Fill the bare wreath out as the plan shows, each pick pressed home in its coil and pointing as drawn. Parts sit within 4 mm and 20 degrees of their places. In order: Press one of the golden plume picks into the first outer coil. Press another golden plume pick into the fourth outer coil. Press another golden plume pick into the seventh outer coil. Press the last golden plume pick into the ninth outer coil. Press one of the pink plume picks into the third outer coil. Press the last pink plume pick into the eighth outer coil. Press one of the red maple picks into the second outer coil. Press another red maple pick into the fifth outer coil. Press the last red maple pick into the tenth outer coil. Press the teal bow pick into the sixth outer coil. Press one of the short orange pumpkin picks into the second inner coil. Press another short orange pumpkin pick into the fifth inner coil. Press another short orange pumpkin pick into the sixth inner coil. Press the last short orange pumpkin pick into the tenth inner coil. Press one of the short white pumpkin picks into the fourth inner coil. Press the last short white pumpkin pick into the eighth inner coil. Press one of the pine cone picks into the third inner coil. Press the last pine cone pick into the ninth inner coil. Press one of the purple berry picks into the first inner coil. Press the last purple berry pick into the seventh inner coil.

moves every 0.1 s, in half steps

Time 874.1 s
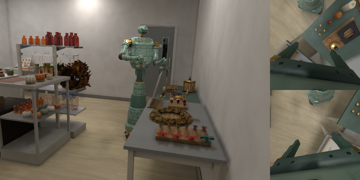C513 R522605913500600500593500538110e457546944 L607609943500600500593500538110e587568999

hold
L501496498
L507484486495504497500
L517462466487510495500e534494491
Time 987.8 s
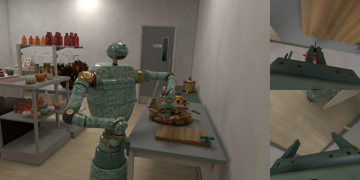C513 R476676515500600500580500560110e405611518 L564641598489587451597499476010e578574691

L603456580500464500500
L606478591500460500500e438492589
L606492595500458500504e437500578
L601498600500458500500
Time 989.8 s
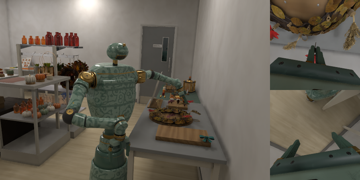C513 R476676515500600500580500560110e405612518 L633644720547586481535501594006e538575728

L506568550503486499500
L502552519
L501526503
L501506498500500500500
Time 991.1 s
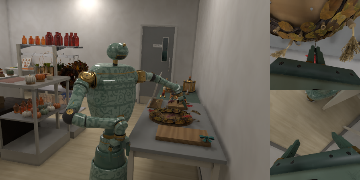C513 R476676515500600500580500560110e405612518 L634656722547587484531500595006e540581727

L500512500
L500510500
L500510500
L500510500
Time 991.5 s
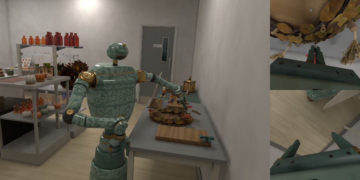C513 R476676515500600500580500560110e405612518 L634658722547587484531500595006e541582726

L500512500
L500512500
L500510500
L500510500
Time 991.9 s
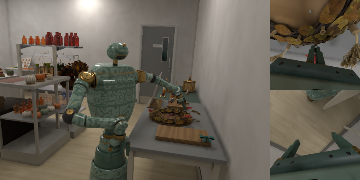C513 R476676515500600500580500560110e405612518 L634660722547587484531500595006e541584726

L500512500
L500512500
L500510500
L498512499
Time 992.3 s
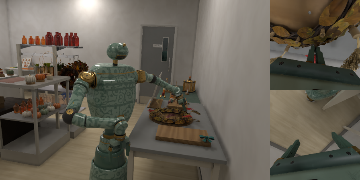C513 R476676515500600500580500560110e405612518 L634663722548586484531501595006e542585725

L497514501
L497516501
L498520499
L502502501500500500500
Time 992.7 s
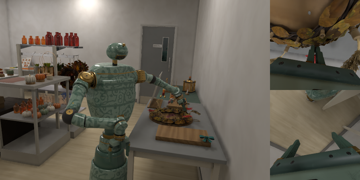C513 R476676515500600500580500560110e405612518 L634663722549585484531500595006e542586725

L500502500501500503500
hold
hold
hold
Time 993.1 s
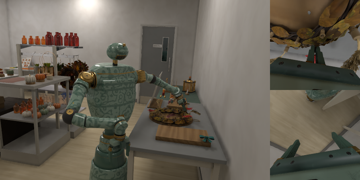C513 R476676515500600500580500560110e405612518 L634663722549586484531500595006e542585725

hold
L498502499501502503500
L498498499
L499494497
L499494497499500502500
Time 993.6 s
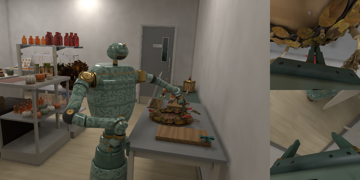C513 R477676515500600500580500560110e405612518 L634663722548586484532500595006e542585725

hold
hold
L497502501
L497506501500500500511
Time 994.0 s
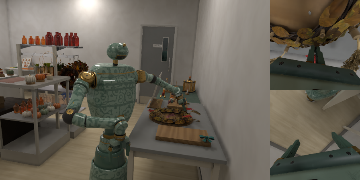C513 R477676515500600500580500560110e405612518 L634663722547587484531501595006e542585725

hold
hold
hold
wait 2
L472484510
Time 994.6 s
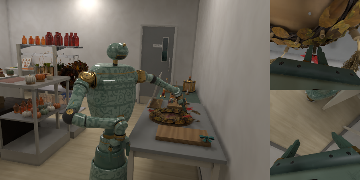C513 R476676515500600500580500560110e405612518 L633664722547587484531501595017e542585725

L450462515
L456426493
L482402457501500503500
L499416411502498505500
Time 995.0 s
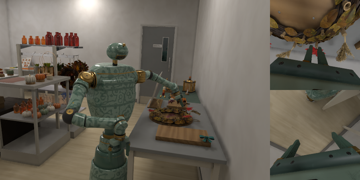C513 R476676515500600500580500560110e405612518 L626650720547587484531500595017e534574730

L504446378501498507519e531434487
L506474359500498509500e550454477
L504490358502498510500e560472470
L504500358503498508500e568486463
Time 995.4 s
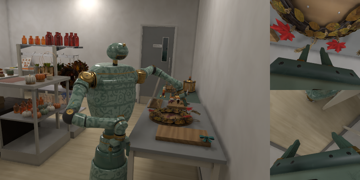C513 R476676515500600500580500560110e405612518 L627643694542590487529500596036e543563726

L504502358501498507500e571502458
L503500355501498507500e575512451
L504498358501498507500e576520445
L503500360503496508500e580528433
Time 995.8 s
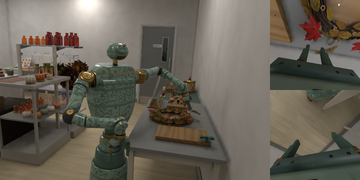C513 R476676515500600500580500560110e405612518 L628643664537592489528500596036e558564716

L504500358503496508500e576532427
L504502358501498507500
L504500358501498507500
L503500360503498508500
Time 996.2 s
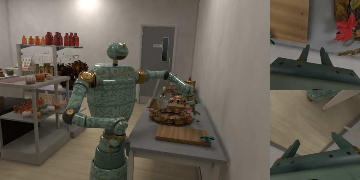C513 R477676515500600500580500560110e405612518 L629643634532594491526500597036e574572698

L503498360503498508500
L505498361501496507500e546526380
L504498358501496507500
L504498358501498507500
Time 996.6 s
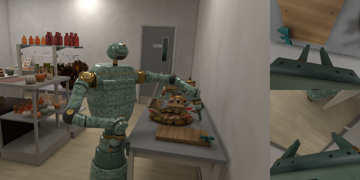C513 R477676515500600500580500560110e405612518 L630643605526596494524500597036e585578673

L502506361501498507500
L502528370502498505500
L502550386502498505500
L503566425
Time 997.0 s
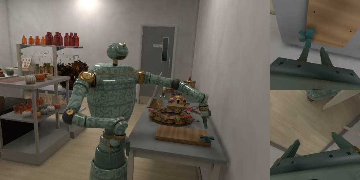C513 R476676515500600500580500560110e405612518 L630648577521598496522500598036e585584643

L502566465
L501544494
hold
hold
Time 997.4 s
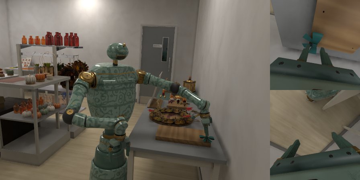C513 R477676515500600500580500560110e405612518 L630657573521598495522500598036e582588636

hold
hold
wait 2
L501500503
hold
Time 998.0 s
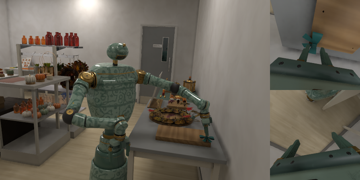C513 R476676515500600500580500560110e405612518 L631657573521598495522500598036e582588636

hold
hold
L499516497
L501530494
L503532495499502502500
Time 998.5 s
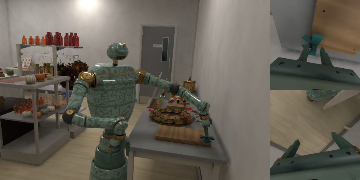C513 R476676515500600500580500560110e405612518 L631661572521598495522500598036e581590634

L501520498
L500510500
hold
hold
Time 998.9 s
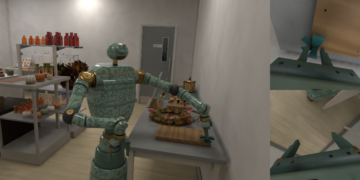C513 R476676515500600500580500560110e405612518 L631664572520598495523501597036e580592633

hold
hold
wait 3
L497498501500500500494
hold
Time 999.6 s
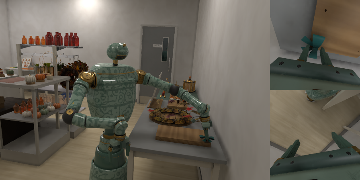C513 R476676515500600500580500560110e405612518 L631664572520598495523501597035e580592633

hold
L500498500500500500494
hold
L500500500500500500494
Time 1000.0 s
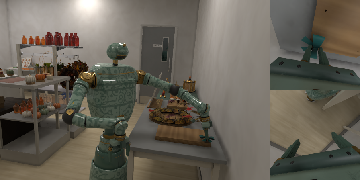C513 R476676515500600500580500560110e405612518 L631663572520598495523501597024e580592633

hold
L500500500500500500496
hold
hold
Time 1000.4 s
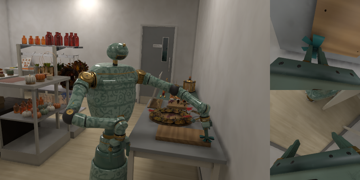C513 R476676515500600500580500560110e405612518 L631663572520598495523500597017e580592632

L498480499500500500494
L498448499
L498408504498500499494
L495378513498504499500e524440546
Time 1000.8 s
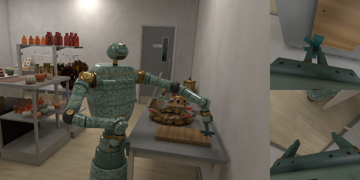C513 R476676515500600500580500560110e405612518 L631650572521598494523501597015e582587636

L481372537500512500504
L464388569502522501500
L449416598502530501504
L440444615501538503500
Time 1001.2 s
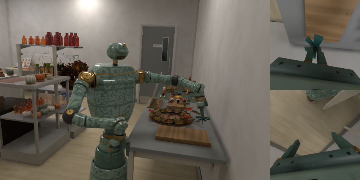C513 R477676515500600500580500560110e405612518 L623629587521597491539500592013e586576657

L439470613501538503504
L448486597501532503500
L464496565503520504504
L484500530503510504500
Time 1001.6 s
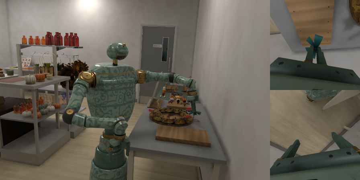C513 R476676515500600500580500560110e405612518 L614626604517598488557500582012e583574680

hold
L499500502500500500504
hold
hold
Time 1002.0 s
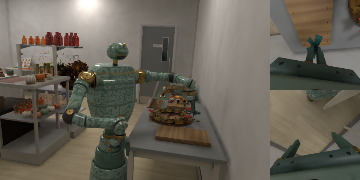C513 R476676515500600500580500560110e405612518 L613627605517598488557500582011e583574681

L500500500500500500504
hold
L500502504
L500504509500498500500
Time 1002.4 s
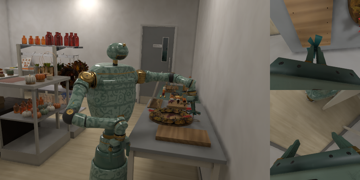C513 R476676515500600500580500560110e405612518 L614627605517598488557500582010e583574681

L501508512500496500504
L501510512500496500500e496510507
L501510516500494500500e495510513
L502510522500492500500e494508517
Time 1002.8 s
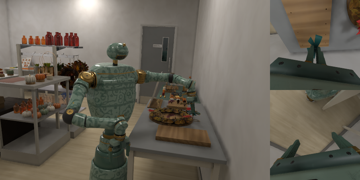C513 R476676515500600500580500560110e405612518 L614629608518598489554500584009e582575683

L503510524500492500500e492508520
L504510527500492500500e492512516
L507510531500492500500e490506524
L508508536500490500500e489502526
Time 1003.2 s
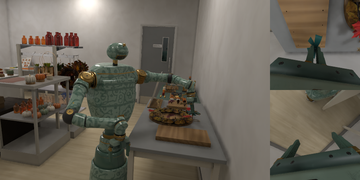C513 R476676515500600500580500560110e405612518 L615632614518598489548500587009e580577687

L510506537500490500500e488504523
L512502538500490500500e488500523
L512500538500490500500e488494523
L514496539501490498500e488490523
